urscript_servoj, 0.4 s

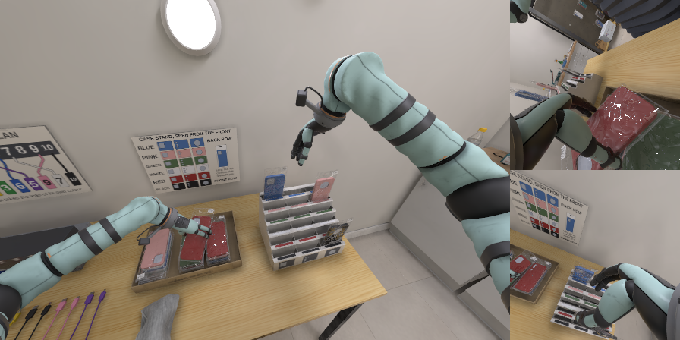R joints 86 41 -40 88 123 -125 107, 500 -62 445, -32 24 -92, 95 8 -31, 46, tips 13 10 105, 21 68 105, 6 69 105. L joints 27 61 -31 99 112 -67 -55, 455 263 131, 30 -3 -95, -2 100 -4, 76, tips 13 7 104, 18 -82 105, 3 -82 105. Torso joints 327. Base. Head 6 32. Camera 108 11 675, 82 9 -57, 11 -99 0
servoj([1.5084, 0.7121, -0.6966, 1.5323, 2.1514, -2.1844, 1.8715]) # right
rq_move(110) # right
set_thumb([0.013, 0.010, 0.105]) # right
set_index([0.021, 0.068, 0.105]) # right
set_middle([0.006, 0.069, 0.105]) # right
servoj([0.4655, 1.0703, -0.5348, 1.7356, 1.9607, -1.1703, -0.9599]) # left
rq_move(14) # left
set_thumb([0.013, 0.007, 0.104]) # left
set_index([0.018, -0.082, 0.105]) # left
set_middle([0.003, -0.082, 0.105]) # left
set_torso([0.327])
set_base([0.000, 0.000, 0.0000])
set_head([0.1061, 0.5574])

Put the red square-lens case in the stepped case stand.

servoj([1.5421, 0.5124, -0.8342, 1.3660, 2.0974, -2.1010, 2.0569]) # right
set_middle([0.006, 0.068, 0.105]) # right
servoj([0.4383, 1.0677, -0.4909, 1.8775, 1.9083, -1.1581, -1.1259]) # left
rq_move(62) # left
set_thumb([0.014, -0.006, 0.106]) # left
set_index([0.018, -0.075, 0.107]) # left
set_middle([0.003, -0.079, 0.106]) # left
set_base([0.000, 0.000, -0.0002])
set_head([0.1060, 0.5594])
